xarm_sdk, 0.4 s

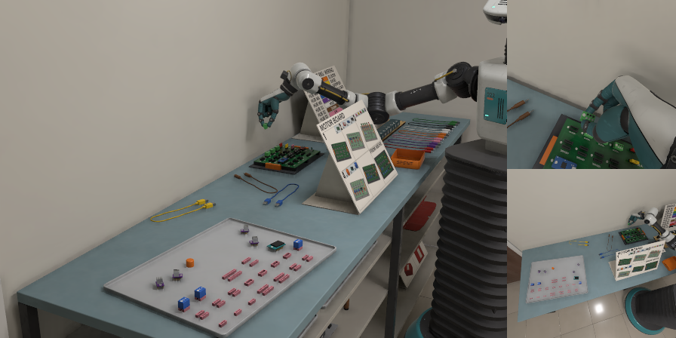R 537 -654 162, 30 19 -94, 50 -87 -2, 2, tips 15 34 124, 16 58 125, 6 45 63, -10 43 55, -22 42 51. Base. Camera 1758 1212 722, -50 -80 -31, -85 53 0
arm.set_servo_cartesian([536.7, -654.0, 161.9, -178.7, -20.6, 29.6])
arm.set_gripper_position(20)
arm.move_thumb(15.3, 34.2, 124.2)
arm.move_index(16.3, 57.9, 125.0)
arm.move_middle(6.4, 45.0, 62.6)
arm.move_ring(-10.0, 43.3, 55.5)
arm.move_little(-21.8, 41.6, 51.0)
base.move(0.0, 0.0, 0.0)

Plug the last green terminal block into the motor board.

arm.set_servo_cartesian([549.4, -654.1, 77.6, -179.5, -20.8, 29.4])
arm.set_gripper_position(0)
arm.move_thumb(16.8, 48.0, 120.1)
arm.move_index(17.9, 45.8, 120.5)
arm.move_middle(6.4, 44.4, 62.8)
arm.move_ring(-10.4, 42.7, 55.6)
arm.move_little(-21.1, 41.0, 51.6)
base.move(-0.1, -0.1, 0.0)
